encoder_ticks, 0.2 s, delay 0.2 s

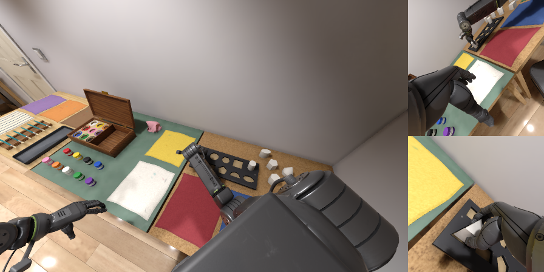R joints 11 -1 -1 90 -31 -80 56, 515 -270 836, -1 0 -100, 58 -82 0, 27, tips 12 17 104, 20 57 105, 5 57 105, -8 36 47, -18 35 43. L joints 16 57 -26 114 80 -67 -39, 422 222 962, 0 0 -100, -34 94 0, 81, tips 13 10 103, 18 -89 104, 3 -90 105, -11 -90 102, -24 -88 86. Torso joints 824. Base. Camera 120 -43 1495, 58 -38 -72, -55 -84 0
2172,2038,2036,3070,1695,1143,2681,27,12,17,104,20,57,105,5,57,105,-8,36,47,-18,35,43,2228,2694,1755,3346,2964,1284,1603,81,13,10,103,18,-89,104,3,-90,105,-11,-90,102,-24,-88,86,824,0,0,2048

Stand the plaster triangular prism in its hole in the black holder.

2172,2044,2028,3057,1696,1147,2700,13,13,30,102,19,49,103,5,50,103,-9,35,47,-18,35,43,2229,2694,1755,3346,2964,1283,1603,81,13,10,103,18,-89,104,3,-89,105,-11,-90,102,-24,-88,86,824,0,0,2048
